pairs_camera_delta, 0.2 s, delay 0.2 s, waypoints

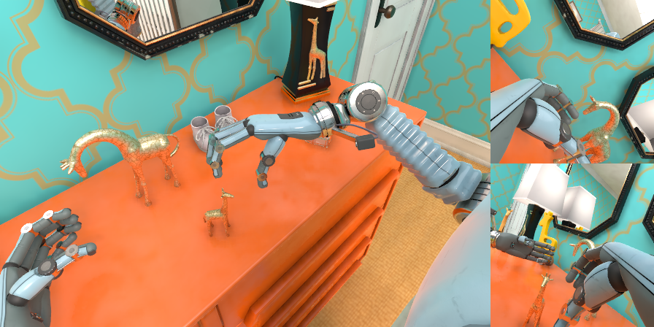R -7 19 538, -32 87 37, -94 -26 -21, 69, tips 16 46 128, 25 131 127, 6 132 127, -12 132 123, -28 135 106. L -261 109 453, 70 -61 37, 69 44 -57, 70, tips 16 -46 128, 25 -132 127, 6 -132 127, -11 -133 123, -27 -136 106. Camera 1358, -7 -72 -69

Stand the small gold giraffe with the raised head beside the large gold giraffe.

R: position x=+35 y=-37 z=-9 rotation rx=-0.1 ry=+0.0 rz=-0.1 grip=+1 thumb thumb_x=+0 thumb_y=+0 thumb_z=+0 index index_x=+0 index_y=+1 index_z=+0 middle middle_x=+0 middle_y=+1 middle_z=+0 ring ring_x=+0 ring_y=-1 ring_z=+0 little little_x=+0 little_y=+0 little_z=+0 | L: position x=+0 y=+0 z=+0 rotation rx=+0.1 ry=+0.1 rz=+0.0 grip=+1 thumb thumb_x=+0 thumb_y=+0 thumb_z=+0 index index_x=+0 index_y=+0 index_z=+0 middle middle_x=+0 middle_y=-1 middle_z=+0 ring ring_x=+0 ring_y=+0 ring_z=+0 little little_x=+0 little_y=+0 little_z=+0
